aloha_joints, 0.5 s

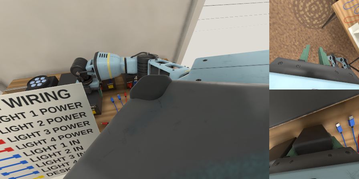R joints 87 40 -69 81 -110 90 -93, 564 -275 60, -1 1 -100, -76 -65 0, 80. L joints 86 125 -52 118 111 -76 -1, 288 570 333, 35 0 -94, -1 -100 0, 30. Torso joints 436. Base. Head -58 48. Camera 140 -67 565, 36 -57 -74, -85 -53 0
[1.499, 2.179, -0.899, 2.059, 1.935, -1.321, -0.017, 0.28, 1.519, 0.690, -1.207, 1.417, -1.914, 1.577, -1.615, 0.73, 0.436, 0.000, 0.000, 0.000, -1.011, 0.838]

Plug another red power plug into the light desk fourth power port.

[1.501, 2.180, -0.902, 2.058, 1.935, -1.320, -0.020, 0.28, 1.496, 0.689, -1.218, 1.570, -1.932, 1.611, -1.434, 0.64, 0.436, 0.000, 0.000, 0.000, -1.010, 0.837]
